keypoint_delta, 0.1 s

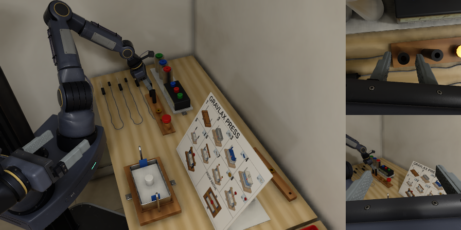R -264 496 478, 49 7 87, 86 -19 -47, 110. L -159 912 1250, 37 93 5, 16 -1 -99, 42. Base. Camera 993, -3 67 74, 100 5 0

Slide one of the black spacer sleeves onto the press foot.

R500500500 L504509500499499501499499501 B500500500
